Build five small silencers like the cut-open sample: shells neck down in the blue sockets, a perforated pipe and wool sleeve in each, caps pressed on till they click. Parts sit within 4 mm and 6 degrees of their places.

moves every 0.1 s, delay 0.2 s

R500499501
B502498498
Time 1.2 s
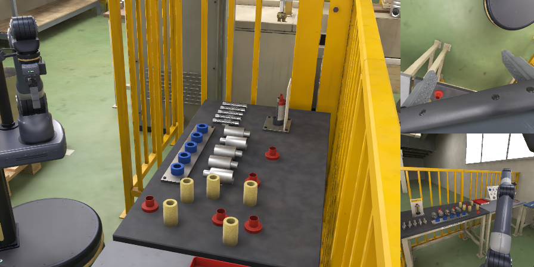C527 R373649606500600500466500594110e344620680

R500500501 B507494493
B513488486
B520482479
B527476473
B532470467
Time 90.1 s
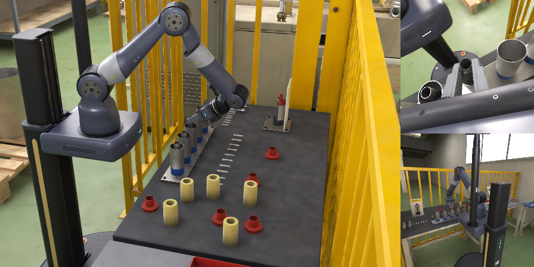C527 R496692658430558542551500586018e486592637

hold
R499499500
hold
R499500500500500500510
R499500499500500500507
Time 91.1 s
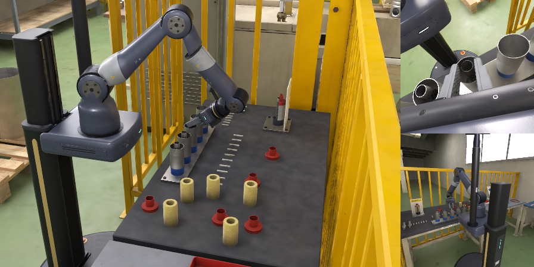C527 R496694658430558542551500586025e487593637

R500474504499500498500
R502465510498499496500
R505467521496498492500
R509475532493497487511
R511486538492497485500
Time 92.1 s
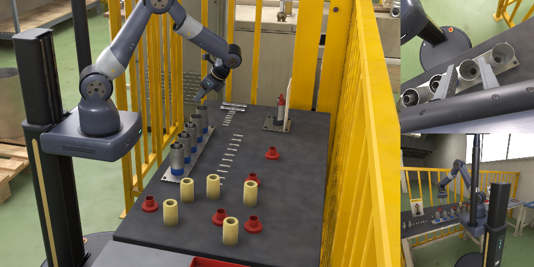C527 R505680684453586523545500590036e469576655

R514518541493497483500
R514519540493497483500
R514520541493497482500
R514520540493497482500
R514521541493497482500
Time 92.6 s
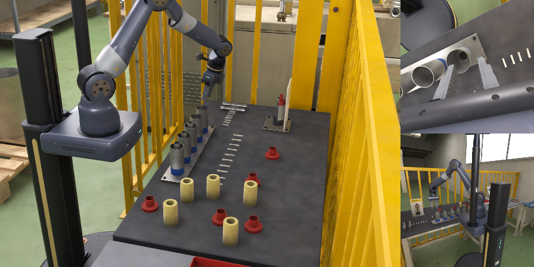C527 R513690707482598508539500592036e466579671

R514521541494497483500
R515521541494497482500
R515520540494497482500
R515520541494497482500
R515519540495497482500
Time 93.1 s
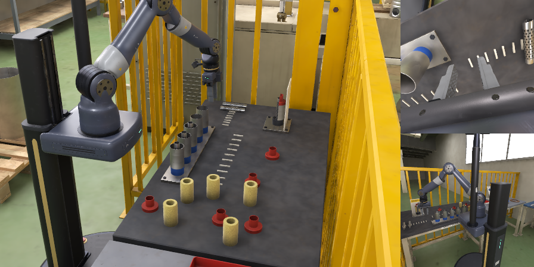C527 R522701730514599495534500594036e465589689

R515520541495497481500
R515519541494497481500
R514517538495497483500
R512515533496497485500
R509511523497498489500
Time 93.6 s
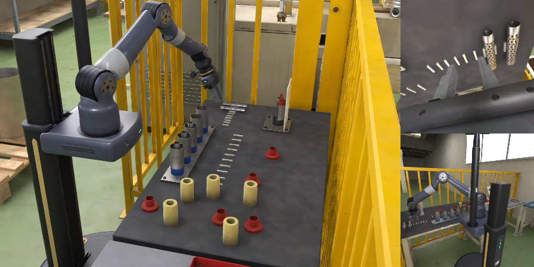C527 R530711752545588487529500596036e463607707

R506507513498499492500
R503502504
R501501500
hold
hold
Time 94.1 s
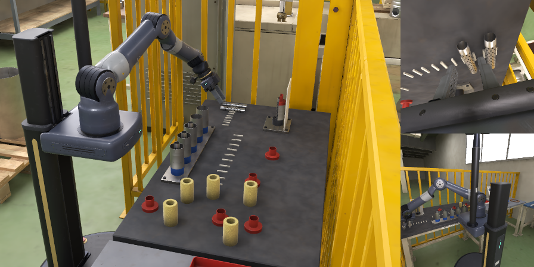C527 R533715760556582485527500596036e462616713

hold
hold
hold
R501499498
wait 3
R499507499
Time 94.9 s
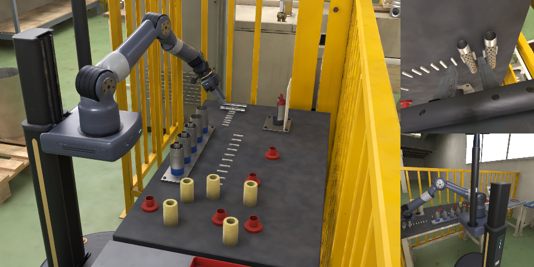C527 R533715760556582485527500596036e462616713

R499515499
R499520500
R500519500
R500513499
R500506498500500500464
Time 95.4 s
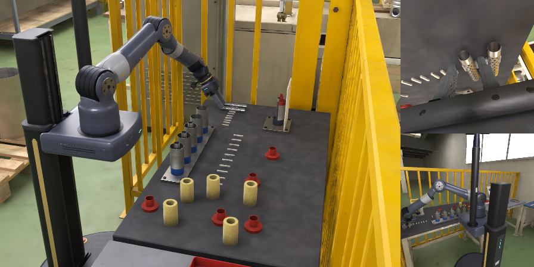C527 R533722760556582485527500596036e463621714

R500501499
R499500500
hold
R499499499
hold
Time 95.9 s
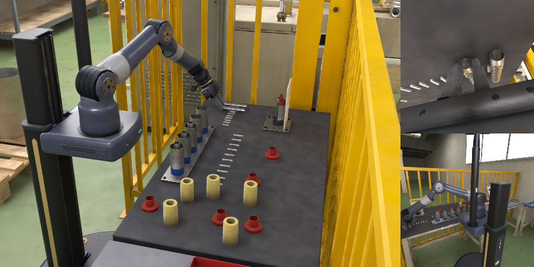C527 R533724760556582484527500596019e464623715

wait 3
R499494499
R499489498500500501500
R496484491501501504500
R494481483503502508500
R491476475504502513500
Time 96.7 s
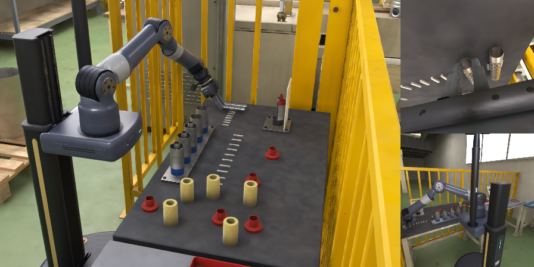C527 R533721759554582485527500596018e464619713

R488473469504503516500
R487471465505503518500
R487471464506503518500
R487471465506503518500
R486472466506503518500
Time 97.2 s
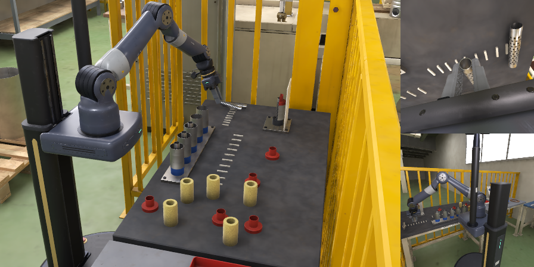C527 R527708744530595490531500595018e466598698

R486472465506503519500
R486471464506503519500
R486471465506503518500
R486470465507503518500
R486471466507503518500
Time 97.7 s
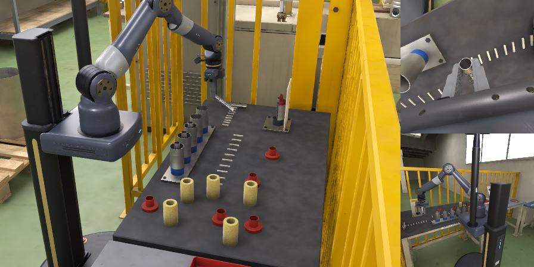C527 R520693726498600502537499593018e467584681

R486471465507503518500
R487471465507503518500
R487472465507503518500
R487473466508503518500
R487474466508503518500
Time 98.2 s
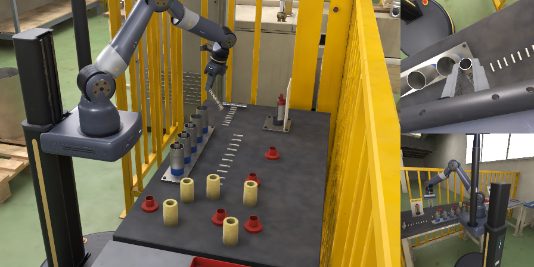C527 R513678708467593516542499591018e467578666

R487476466508503517500
R487478465508503517500
R487481466508502517500
R488486467508502517500
R490496472507502514500
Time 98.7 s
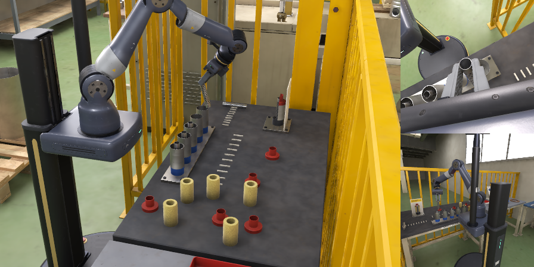C527 R506665690442575532548499588018e470577654

R492506478506502510500
R495512487504501506500
R497513493501500503500
R499508498
R499502499500500500500
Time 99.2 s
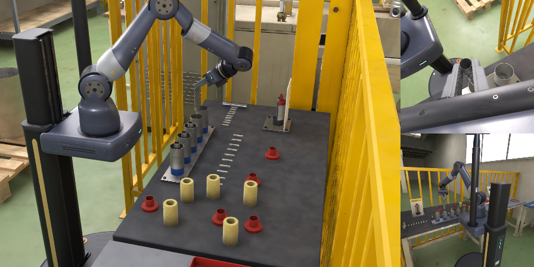C527 R502666678430558542551499586018e477582648

hold
hold
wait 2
R498500500
hold
R498499500
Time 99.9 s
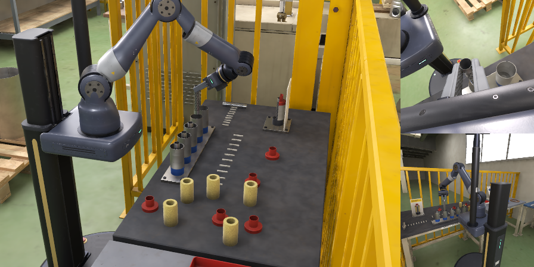C527 R502668678430558542551500586018e477582648

hold
hold
R499505499
R499512499
R499524499
R499533499
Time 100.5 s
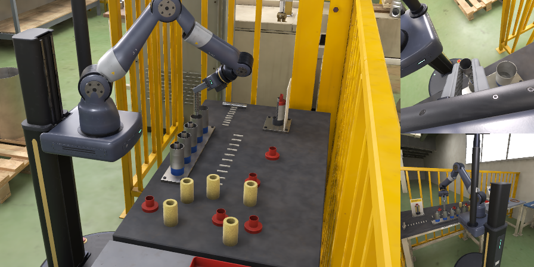C527 R502670678430557542551500586018e478583648

R499536499
R500534499
R499525499
R499516499
R499511500
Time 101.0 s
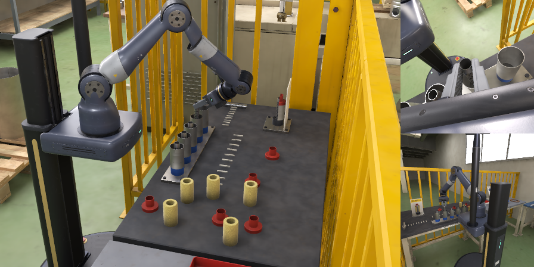C527 R502688678429557542551500586018e486592649

R499510500
R499510499
R499510499
R499506499
hold
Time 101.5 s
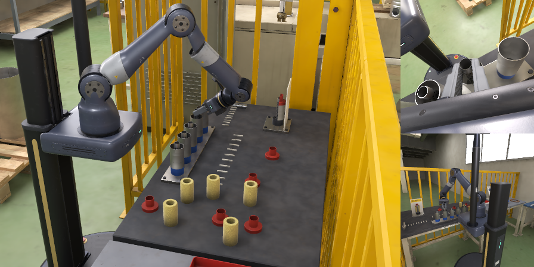C527 R502694678430557542551500586018e489596649

hold
R499499500500500500510
R499499500500500500507
hold
hold
R499498499
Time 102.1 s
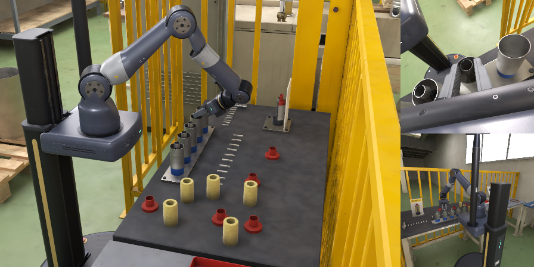C527 R502694678430558542551500586025e489596649

R499493499
R499487501500500499500
R501478506499500497500
R503472513497499494500
R506477523494498490500
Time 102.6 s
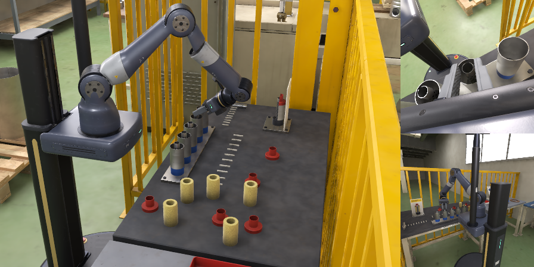C527 R502691679430558541551499586025e486592649

R508488531493497487511
R510497535492497485500
R511503536492497484500
R512507537492497483500
R512510536492497483500
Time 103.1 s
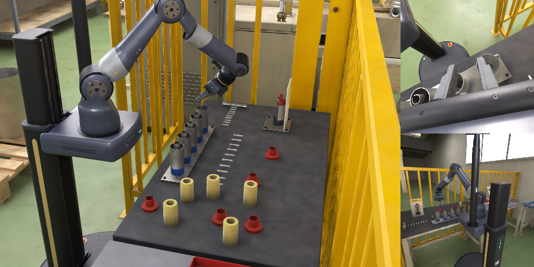C527 R507683694443577530547500588036e477584660

R512513536493498483500
R512514536493498483500
R512515536493497483500
R513516537493497483500
R513516536493497483500
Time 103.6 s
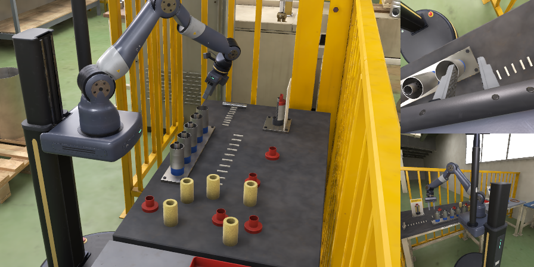C527 R514690714469594515542500591036e472586675

R513516536493497483500
R513517536494497482500
R513517537494497482500
R513516537494497482500
R514516537494497482500
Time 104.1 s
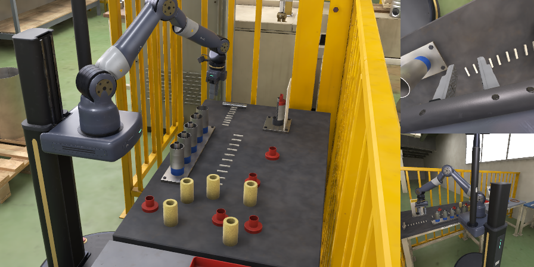C527 R522699734499600500536500593036e469594690

R514516536494497483500
R513516536495497482500
R513515537495497482500
R513514536495497482500
R512514534495497483500
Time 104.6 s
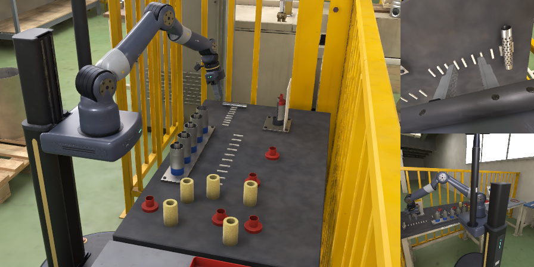C527 R530708755531595490531500595036e466609707

R510512530496498485500
R508508520497499489500
R505504511498499493500
R502501505
hold
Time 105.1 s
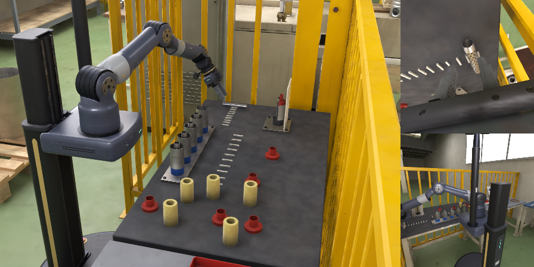C527 R536714770554583484528500596036e463627717

hold
hold
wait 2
R501499498
hold
hold
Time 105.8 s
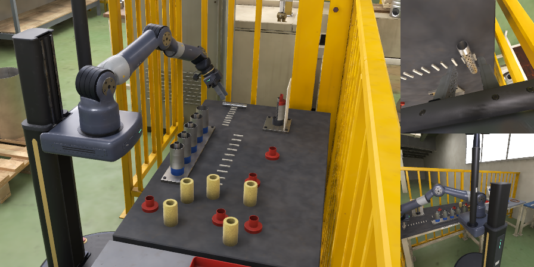C527 R536715771555582484527500596036e463628717

hold
R500508499
R500516499
R500520499
R500518500
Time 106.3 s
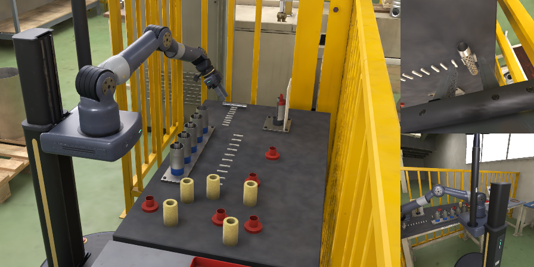C527 R537718771555582484527500596036e463631717

R500513499
R500505499501499500464
R499501499
R499500499500500500500
hold
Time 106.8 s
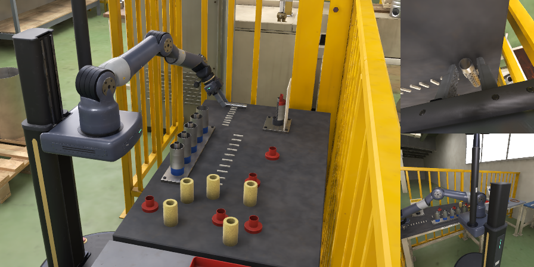C527 R537724771555582485526500596024e464635718

hold
hold
hold
R499492499
R498484497501500501500
R495474488502501506500
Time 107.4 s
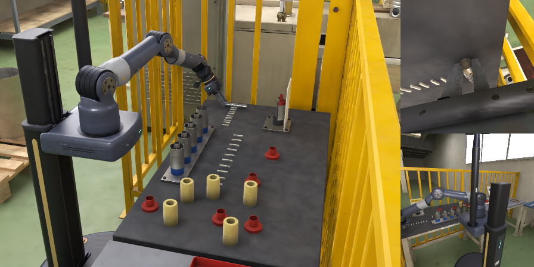C527 R537723771555582485527500596018e464634718

R492469478503502512500
R490467471505503516500
R488469468505504519500
R487471467505504520500
R486473467506503520500
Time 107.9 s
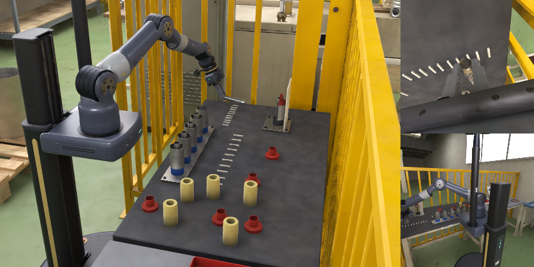C527 R532708760536593489530499595018e466612708

R486474467507503519500
R486474467506503519500
R486474468506503519500
R486474467507503519500
R487475467507503519500
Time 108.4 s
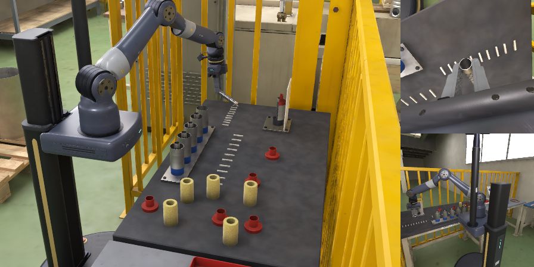C527 R525695743502600500536499593018e469596692

R487474468507504519500
R487474468508504519500
R487475468508503519500
R487475468508503519500
R487476468508503518500
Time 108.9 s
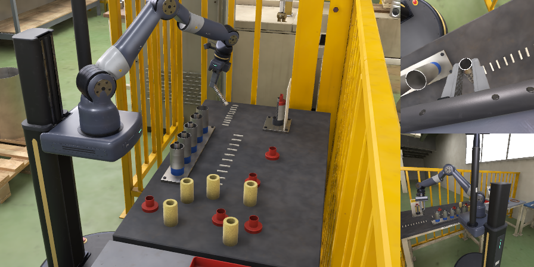C527 R518682726469594515542499591018e472588678

R488476468509503518500
R488477468509503518500
R488479468509503518500
R488481469508503517500
R489487472508502516500
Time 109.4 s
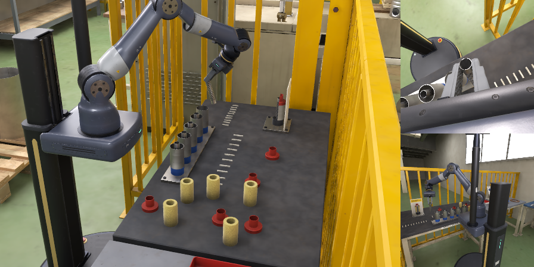C527 R512670709443575532548499588018e476585665

R491493476507502513500
R494501483505501509500
R496506491502501505500
hold
hold
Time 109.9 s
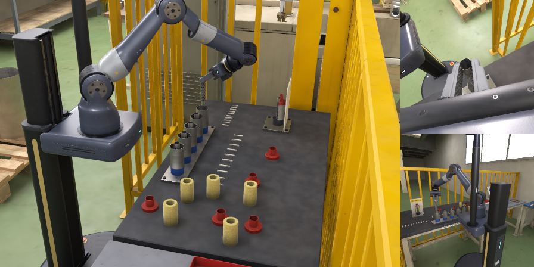C527 R508668699430558542551500586018e480587658

R499499499
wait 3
R498500499
hold
R498499500
hold
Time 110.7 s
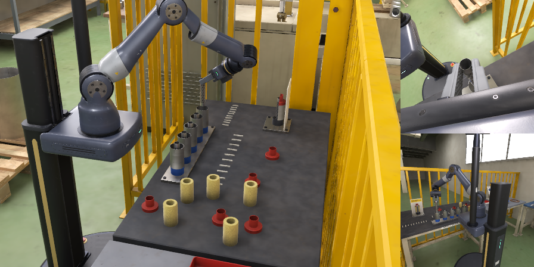C527 R508668699430558542551500586018e480587658

hold
hold
R499505499
R499512499
R499523499501500500500
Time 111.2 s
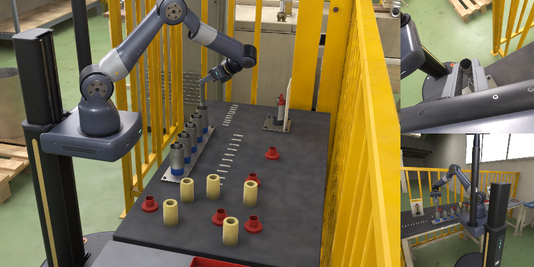C527 R508669699430558542551500586018e481588658

R499533498
R499536498
R499533499500499500500
R499524499
R499516499
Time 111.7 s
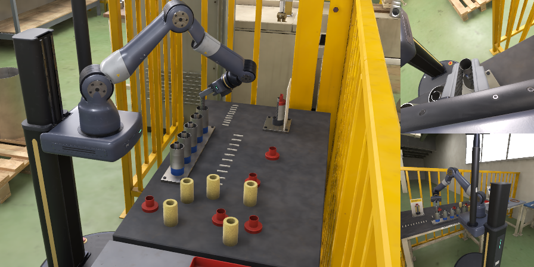C527 R508685699429557542551499586018e487596659

R499511499
R499509499
R499510499
R498510499
R499506499
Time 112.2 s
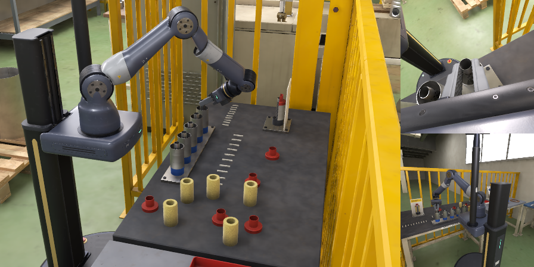C527 R508693699429557542550499586018e490600660

hold
hold
hold
R498499499500500500510
R498499499500500500507
hold
